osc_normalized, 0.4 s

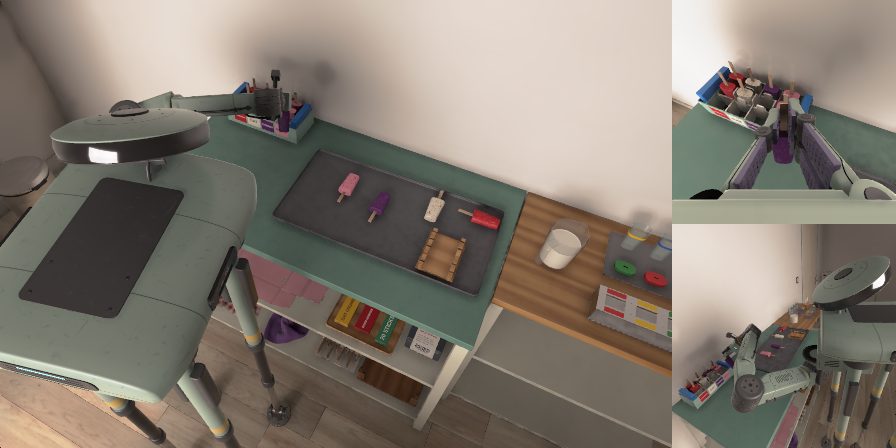R 760 -53 191, 80 11 -59, 14 -99 1, 9. Base. Camera -385 -463 1124, 60 12 -79, 22 -98 2

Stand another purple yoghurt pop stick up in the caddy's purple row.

[0.454, 0.315, 0.100, -0.002, -0.418, -0.430, 0.89, 0.000, 0.000, 0.000]
